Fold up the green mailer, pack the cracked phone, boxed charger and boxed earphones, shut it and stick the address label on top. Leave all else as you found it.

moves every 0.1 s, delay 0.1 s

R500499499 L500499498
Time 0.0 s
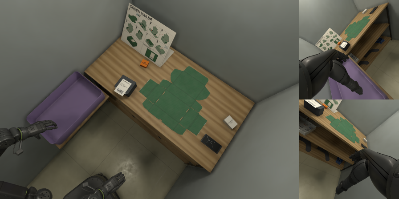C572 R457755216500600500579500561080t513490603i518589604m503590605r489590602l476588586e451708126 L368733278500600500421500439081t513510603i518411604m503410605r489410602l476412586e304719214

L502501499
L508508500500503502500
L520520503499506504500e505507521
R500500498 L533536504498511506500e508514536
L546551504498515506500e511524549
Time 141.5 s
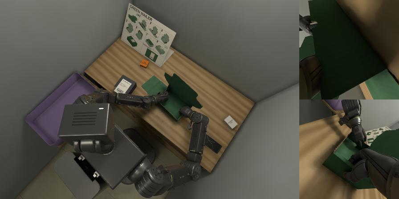C572 R564792317500600505434496575007t512525604i517545602m504546602r492536545l481535544e559743230 L536794358530547583407496536000t510468603i515458604m505458605r492464547l482465543e430754336

R499516500
hold
Rm497489494
Ri498488494
R499515499
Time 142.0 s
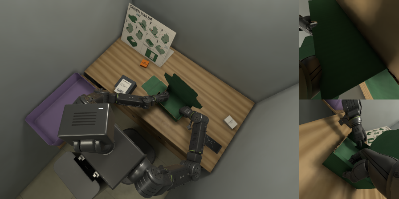C572 R563792317500600505435496575007t512525604i519544602m507545602r492536545l481535543e559743230 L536794358530547583407496536000t510468603i515458604m505458605r492464547l482465543e430754336

Rt506541476r500500501
R499513499t502522492i499494497m498495497
R499510499t500499500i500501500m501500500
R500507499m501501500
R500504499t500499500i500502500m501502500r500500501
R501501498t500500499i500503500m501503500r500500501
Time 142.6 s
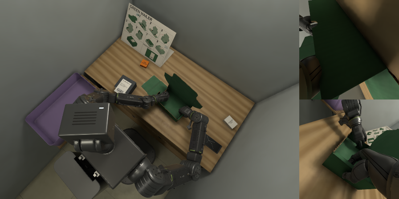C572 R563792317499600505435496576011t512522605i519545602m508546602r492536544l481535543e559743230 L536794358530547583407496536000t510468603i515458604m505458605r492464547l482465543e429755336

R501499498t501500500i501505502m500503501r500499503l500499502
R501498498t501505500i501507503m497504503r500498511l501498507
R500498499t502522494i499497500m497495500r500498509l501498506
Rt504536484i498487495m497486494r500500505l501500502
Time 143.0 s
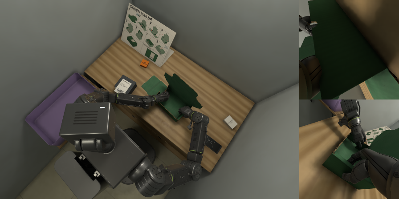C572 R563791316497600504435495576015t512523604i520551605m507551604r492534549l482533547e559743229 L536794358530547583407496536000t510468603i515458604m505458605r492464547l482465543e429754336

Rt506540476i497481491m498480488r500501499l501500498
Rt506539476i498487493m498485490
R500502501t507540475i498489495m499486492r500501498l500500498
R500502501501500502500l500500498
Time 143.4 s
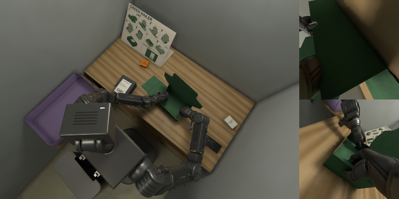C572 R564791316498600504435495576003t512528604i519544602m506544602r492536550l483533546e559743229 L536794357531547583407496537000t510468603i515458604m505458605r492464547l482465543e429754336

R500501501503500504500r499500498
R500500501504500505500l500501498
R500499501505500505500m500485491
R500499500506500505500
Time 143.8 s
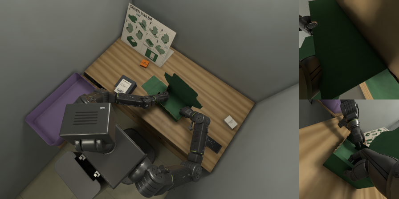C572 R564791316494600507435491575003t512529604i521544603m504545603r491537548l482534544e559743228 L536794358531547583407496537000t510468603i515458604m505458605r492464547l482465543e429754336

R499498500506500505500
R499498500506500505500i495488493r500500499l500501499
R499497500506500505500
R499497500505500505500
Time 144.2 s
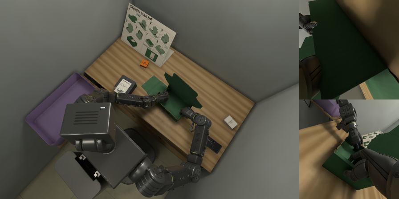C572 R564790316489598514435483574003t512529604i522544603m504545603r491537548l482535543e558744227 L536794358531547583407496537000t510468603i515458604m505458605r492464547l482465543e429754336

R500497500505500505500
R500497501505500505500
Rt506538476i495486493m499484489
R499498501
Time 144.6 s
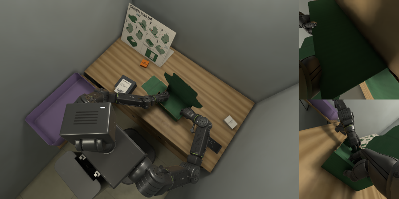C572 R564790316484597519436476573003t512529604i522545603m504545604r491537547l481535543e557745226 L536794358531547583407496537000t510468603i515458604m505458604r492464547l482465543e429754336

hold
hold
R499500501498501498500
R499501502495501496500i501487493m498484490
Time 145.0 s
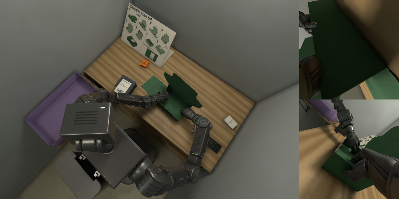C572 R564790316483597519437475573003t511529603i516545603m506545604r491537547l481535543e557745226 L536794358531547583407496537000t510468603i515458604m505458604r492464547l482465543e429754336

R499501502493500494500
R499502502492500493500
R499502502492500493500m498483488
R499502501492500494500
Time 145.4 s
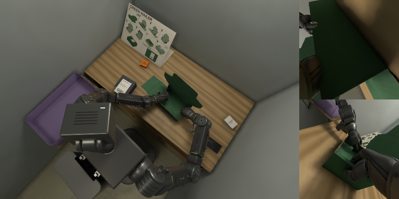C572 R564791316491599512435485575003t511530603i516545603m505546604r491537547l481535543e559743228 L536794358531547583407496537000t510468603i515458604m505458605r492464547l482465543e429754336

R499503501493500495500
R499504501494500495500
R499504501494500495500t506537477i501487494m498484490
R499505501494500495500
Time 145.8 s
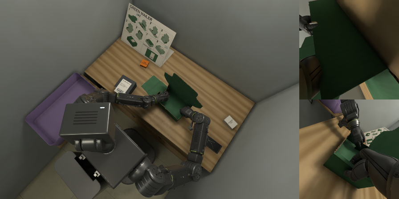C572 R564791316497600504435495575003t511530603i516545603m506545603r491537547l481535543e560742229 L536794358530547583407496536000t510468603i515458604m505458605r492464547l482465543e429754336

R499506501494500495500
R499506501494500496500
hold
R500506500
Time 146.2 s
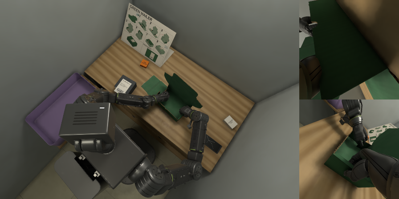C572 R564791316503600498435504576003t511529603i517544603m505545602r491536547l481535543e560742231 L536794358530547583407496536000t510468603i515458604m505458605r492464547l482465543e429754336

hold
hold
R500507500t504533482i500492497m499488494
R500508500t503528486i501495498m499490495
R500509500501500501500t502525489i501496499m500492497
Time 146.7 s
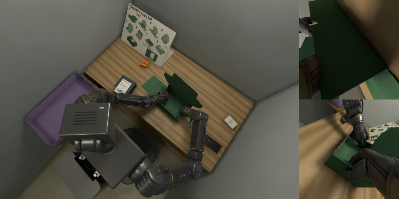C572 R564791316503600497435505575003t511529603i518545603m504545602r491536547l481535543e560742231 L536794358530547583407496536000t510468603i515458604m505458605r492464547l482465543e429754336

R500510500t502522490i501497499m500492497
R500511500502500503500t502521492i500498500m499493498
R500512500503500504500t504520492i499496498m499495498
R500513500504501505500t504519493
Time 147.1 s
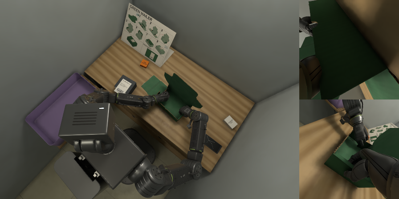C572 R564791316502600500434501575004t511528604i519545603m505545602r491537547l481535543e560742231 L536794358530547583407496536000t510468603i515458604m505458605r492464547l482465543e430754336

R500514500504501506500t504519493i500497499m500496499
R500514499503501505500t503519493i500498499
Rt503519493
hold
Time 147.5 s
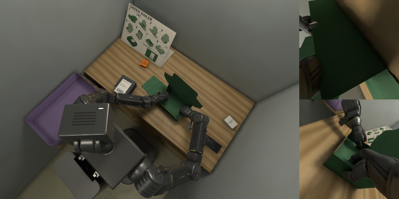C572 R564791316499600504435496576005t511527604i519544603m505544603r491537547l481535543e559743230 L536794358530547583407496536000t510468603i515458604m505458605r492464547l482465543e430754336

Rt503519494i500499500
R500514499
hold
hold
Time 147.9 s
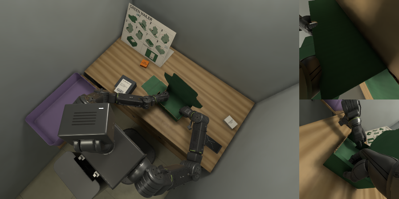C572 R563792317499600504435496575005t511526604i519544603m505544603r491537547l481535543e559743230 L536794358530547583407496536000t510468603i515458604m505458605r492464547l482465543e430754336

R500514499t503517495i499500500m500498500
R500515499t503515496i500501500m499500500
R499515500t502513497i500502501
Rt502511497i501503501m500501500
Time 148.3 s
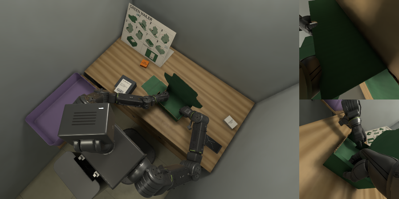C572 R563792317499600505435496575007t511525605i519545603m505544603r491537546l481535543e559743230 L536794358530547583407496536000t510468603i515458604m505458605r492464547l482465543e430755336

Rt502511497
Rm501502501
R500514499499500503500t502510498i500501501
Rr500499502l501500501
Ri500501500r500499503l501499501
Rt501510498
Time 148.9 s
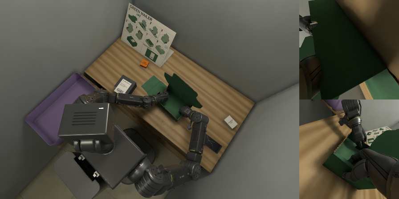C572 R563792317499600505434496575011t512523605i519548605m505546604r491536545l482535543e559743230 L536794358530547583407496536000t510468603i515458604m505458605r492464547l482465543e430754336

Rl500499501
R502501501500500500500 L502501501500500500500
hold
R501502502l501500501
Rt501509498r500499503
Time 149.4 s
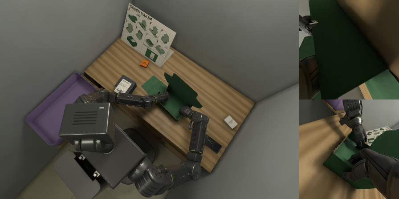C572 R564792317501600505434497575010t512525605i519548604m505546604r491536546l481534544e559743229 L536795358530549582407495536000t510468603i515458604m505458604r492464547l482465543e430754336

hold
hold
R498509498499501504500 L497503503503499497500
R497514495498501505500 L496505505505499495500t505478490i502509495m499510494r500499500
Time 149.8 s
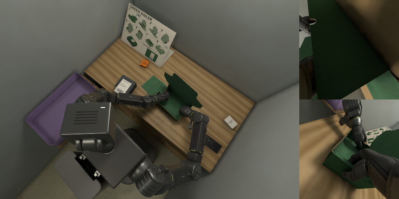C572 R564792317500600505434496575010t513525605i519548604m505546604r491536547l482534544e559743229 L536794358530547583407496536000t510468603i515458604m505458604r492464547l482465543e429755335

R496515495498501505500 L495506505505499495500t504483493i503507497m500508496
Lt503486495i503505498m499506497
L496507504t503489496i501503499m498505498
Lt502491497i500502499m498504498
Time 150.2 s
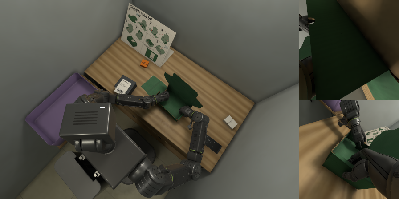C572 R563792317497600505435494576011t512524605i519548604m505546604r491536546l482534544e559743230 L536794358529546584406497534000t511468604i519458604m506458605r492464547l482465543e430755335

Lt503492497
Lt502493498m499503499
Li500501500
Rt502512497i500499500m500499500 Lt502494499m500502499
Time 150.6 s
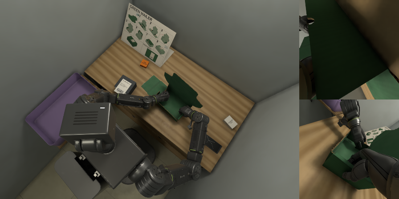C572 R563792317497600505435495575011t512524605i519548604m505546604r491536546l482534544e559743230 L536794358529546584406495534000t511470604i519457604m505458605r492464547l482465543e430755335

R497515495t503525491i499493498m499493497r500499504l500500501 Lr500501501
R497516494t506538480i498486493m499487492 Ll500500501
R496518494498501503500t507544473i497484491m499485490r500500502l500500499 Lt502494498
R496519494498501504500t507543474i497489494l501501499 Lr500500501
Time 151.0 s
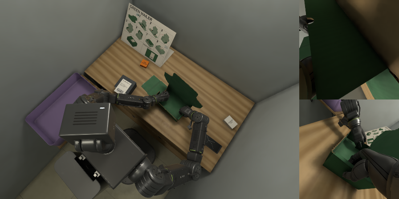C572 R563792317498600505434495575004t512525605i519541602m503542602r491536546l481534545e559743230 L536794358529546584406495534000t511470604i520457605m505457605r492464548l482465544e430755335

Rt507544473i497489494r500500501l501501498
Ri496490495m500487492 Lt502495498l501500501
Rl500500499
hold
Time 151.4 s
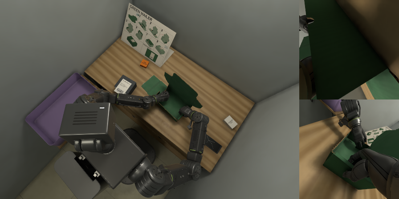C572 R563792317498600504434496575003t511525605i521541602m504541602r491537546l482535543e559743230 L536794358528546584406495534000t511470604i519457605m505457605r492464549l482465544e430755335

hold
R497515494t506538481i496492496m499490494
R498512494t502516496i498497499m500496498r500500501
R498510494499501505500t500499500i500501500m499500500
R498507494t500499500m499501500
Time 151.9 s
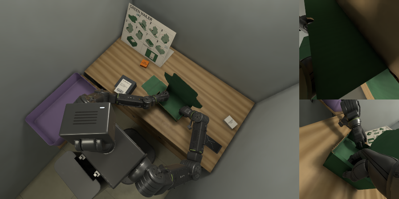C572 R563792317497600503435495575005t511524605i521541602m505542602r491537546l481535543e559743230 L536794358529545584406495535000t512470604i519457605m505457604r492464549l482465545e430755335

R499505494t500499500i501502500m500502500
R500503495t502514497i499502501m501502501r501497509l501498507
R501503496t504531489i496496499m500494497r501497508l501498505
R501503497t507542478i495487494m499485491r501498505l501499502
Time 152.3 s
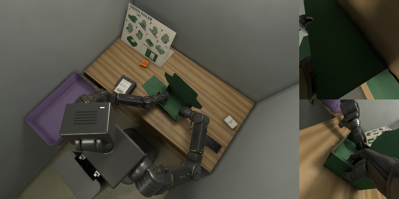C572 R563791315495600503435494576005t511527605i520545603m505545604r492535549l482533547e559743229 L536794358529545584406495535000t512470604i519457605m505458604r492464549l482465545e430755335

R500504498t507542474i495482490m498481487r500500501l501501498
R499505499499501502500i497481489r500500499
Rr500500499l501501498
R499505498500501502500i497482490r500500499l500500498
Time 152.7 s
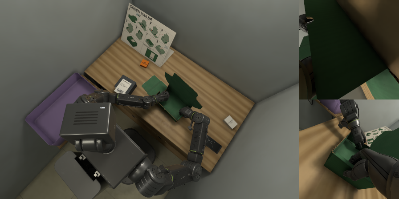C572 R563791315494600503435494576003t511528605i519544603m505544603r491537549l482534545e559743229 L536794358529546584406495535000t512470604i519457605m505458604r492464549l482465545e429755335

R500504498501501503500l500500498
R500503498503501504500
R501502498505501505500
R501502498505501506500
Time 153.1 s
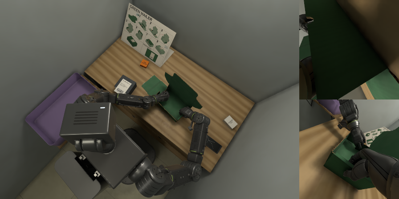C572 R563791315492600506435490576003t511528604i519544603m505544603r491538548l482534544e559743228 L536794358529546584406495535000t512470604i519457605m505458604r492464549l482465545e429755335

R501501498505500506500
R501501498505500507500
R501500498506501506500
R501500498506501506500
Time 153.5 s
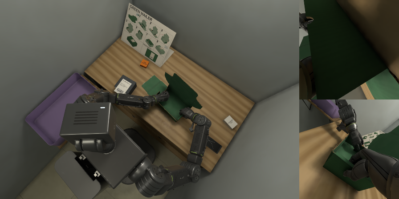C572 R563791315486598512436482574003t511528604i519544604m505544604r491538549l482534544e558744227 L536794358529546584406495535000t512470604i519457605m505458604r492464549l482465545e429755335

R501499498506501506500
R501498499505501506500t507540475m498480486l500501499
R501498499504501505500
hold
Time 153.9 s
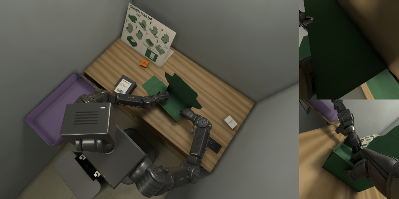C572 R563790315482597517437475573003t511528604i519544604m505545604r491538549l482535543e557745226 L536794358529545584407495535000t512470604i519457605m505458604r492464549l482465545e429755335

R501499500
hold
Rt506540476
hold
R501499501499501500500
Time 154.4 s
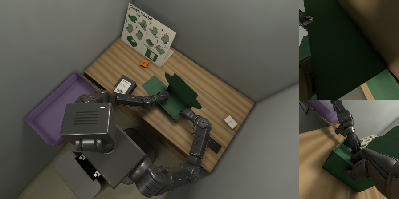C572 R563790315481596518437474573003t511528604i519544604m505545604r491538549l482535543e557745226 L536794358529546584406495535000t512470604i519457605m505458604r492464549l482465545e429755335

R501499502497501497500
R501500503495501495500
R501501503493501494500
R501501503493501493500
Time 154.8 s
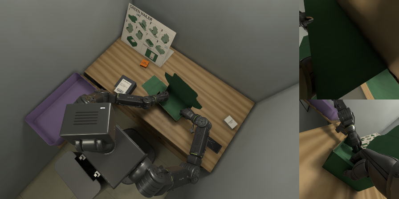C572 R563791315486598513436481575003t511529604i519544604m505545604r491537548l482535543e558744227 L536794358529546584406495535000t512470604i519457605m505458604r492464549l482465545e429755335

R501501504493501493500t505539477i496481489m498479484r500499499
R501502503493500493500
R501503503494500494500
R501503502494500495500i496483490
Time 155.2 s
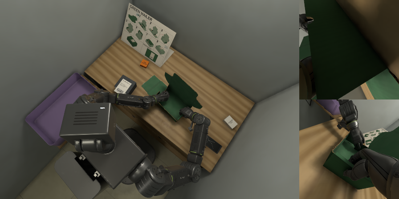C572 R563791315495600506435492576003t511529604i520544604m505544604r492537546l482535542e559743228 L536794358529546584406495535000t511470604i519457605m505458604r492464549l482465545e429755335

R501504502494500496500
R501505502494500496500
R501505502494500495500
R501505501495500496500
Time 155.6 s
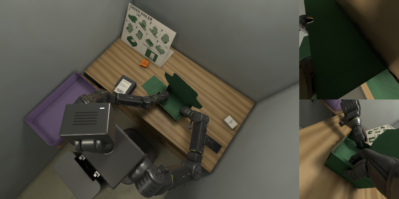C572 R563791316500600499435501576002t511528605i519543603m505544603r492536547l482535542e560742230 L536794358529546584406495535000t511470604i519457605m505458604r492464549l482465545e430755335

hold
hold
Rm499481487
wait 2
R503506500t503534483i498488494m499485491
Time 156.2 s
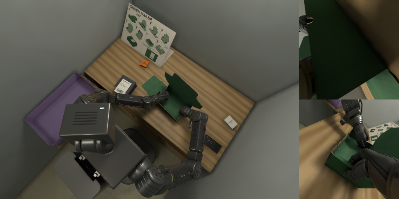C572 R563791316502600496435504576002t511528605i519543603m505544603r492536547l482535542e560742231 L536794358529546584406495535000t511470604i519457605m505458604r492464549l482465545e430755335

R503508500500500499500t502529487i499491496m500487493
R503510500501500499500t501526489m499489494
R503511500t501523491i500491496m500490494
R503512500502500501500t504526489i498494498m500493497
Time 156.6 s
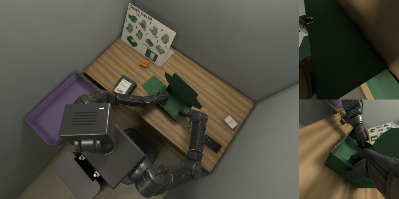C572 R563792316503600498435503576003t511527605i521543603m505544602r492536547l482535542e560742231 L536794358529546584406495535000t511470604i519457605m505458604r492464549l482465545e430755335

R503513499503500503500t504524490i497495498
R503513499504500505500t503523491i498496498m502494498
R503515500504501505500
R503515500503501505500t503522492
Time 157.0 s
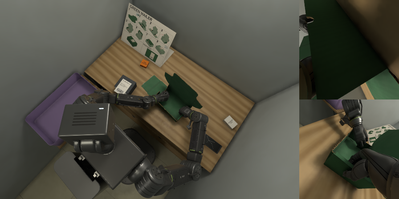C572 R563792316500600502434498576004t512527605i519543603m506544603r491537547l482535542e559743230 L536794358529546584406495534000t511470604i519457605m505458604r492464549l482465545e430755335

Ri499496499m499495498
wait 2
R502515499t502521493i499497499m499496499
R501516499499501505500t501518494i500499499m500498499
Rt501516496m500499500
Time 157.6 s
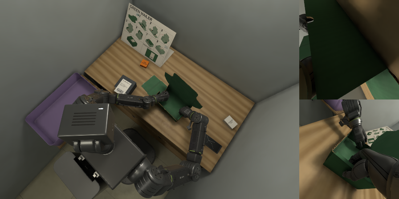C572 R563792316500600504434496575004t513526605i519543604m505543603r491537547l482535542e559743229 L536794358528546584406495534000t511470604i519457605m505458604r492464549l482465545e430755335

R501516499499501506500t501514496i500501500
R501516499t501514496
Rt501514496i500501501m499500500
Rr500499502l500500501
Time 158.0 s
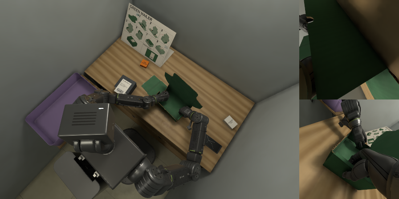C572 R563792316497600505434495575007t512524605i519544604m505544603r492537546l482535542e559743230 L536794358528546584406495534000t511470604i519457605m505458604r492464549l482465545e430755335

Rt501513497i500501500
Rm501500500
Rr500499503l501500501
Rt502523493i499496499m500495498r500499504l501499502
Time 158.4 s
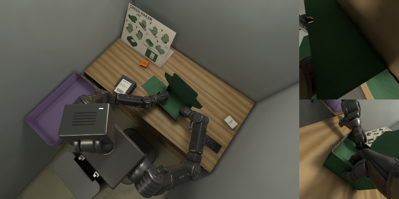C572 R563792316497600505434495575009t512523605i519545604m505545604r492536545l481535543e559743230 L536794358528546584406495534000t511470604i519457605m505458604r492464549l482465545e430755335

R501516498498502504500t505537483i498489495m499488494
Rt507547472i497483491m498483489r500499503l500500501
Rr500500502l500501499
R501517499498501505500
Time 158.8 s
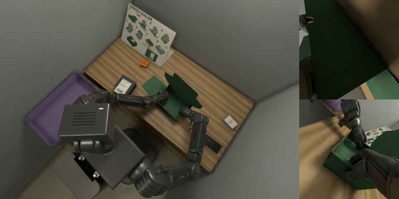C572 R563792316497600504435495576003t512525605i518541602m505541603r492536546l482534545e559743230 L536794358529546584406495534000t511470604i519457605m505458604r492464549l482465545e430755335

Rr500500501
Rl500500499
hold
hold
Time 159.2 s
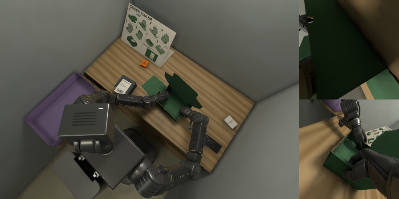C572 R563792316497600504435495576003t512525605i518540602m505541602r492537546l481535543e559743230 L536794358529546584406495534000t511470604i519457605m505458604r492464549l482465545e430755335

R501516498t506541478i498491495m499490493r499500501
Rt504534485i499495498m499494496
Rt503527490i499499499m500497498
R501515499t503523492i498501500m500499499
Rt502520494i500501501m501499500
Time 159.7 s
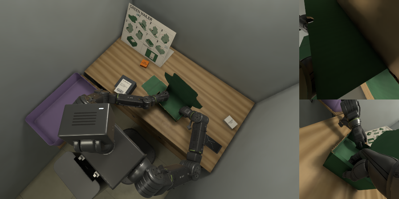C572 R562792316497600504435495576005t512524605i519541603m505542603r491537546l481535543e559743230 L536794358529546584406495534000t511470604i519457605m505458604r492464549l482465545e430755335

Rt502518495i500501501m500500501
Rt502517496i500502501
Rt502516496m500501500
Rt502515496i500502500
R501515498
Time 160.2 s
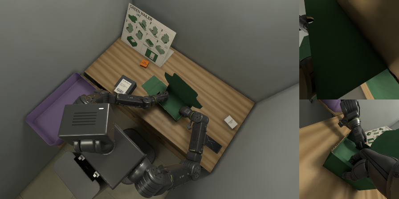C572 R562792317496600504435495576008t512523606i519544604m505543603r491537545l481535543e559743230 L536794358529546584406495534000t511470604i519457605m505458604r492464549l482465545e430755335

Rt503525492i500496499m500496498r500499503l501500501
Rt505538482i498489495m499490494
R502516498t508547471i497484491m498485490
Rt508547471r500500502
Rm498487491
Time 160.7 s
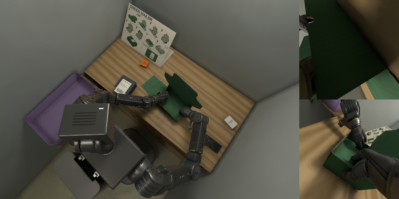C572 R562792316497600504435495576003t512525605i518540602m505541602r492536546l482535544e559743230 L536794358529546584406495534000t511470604i519457605m505458604r492464549l482465545e430755335

Rl500500499
Rr500500501
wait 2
Rt506541478i498491495m499490493 L499506503501500495500
Rt505534485i499495497m499494496 L499505503500500496500
R501517499t503527490i499499499m500497498 L499504503499500497500
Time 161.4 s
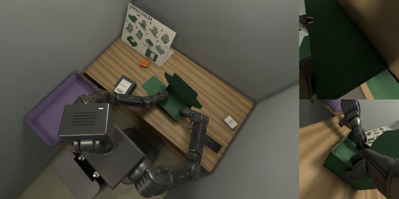C572 R562792316497600503435495576003t512524605i520540602m505541602r492537545l482535543e559743230 L535795358528547583406496534000t511470604i519457605m505457605r492464549l482465545e430755335

Rt503523492i498501500m500499499 L499503504499501497500
Rt502520494i500501501m501500500 L500502504498501498500
Rt502519495i500502501 L501501503497501499500
Rt502517496i500502501m500501501 L502501503497501500500
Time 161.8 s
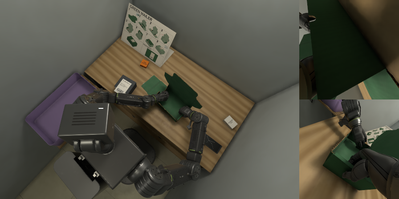C572 R562792317497600503435495576006t512523605i519542603m505542603r492537545l482535543e559743230 L535795358528550582406497534000t511470604i519458605m505457605r492464549l482465545e429754336

Rt502516496i500502501 L502501502496500500500
Rt502516496
Rt502515496i500501500m500501500
Ri500501500r499499503l500500501
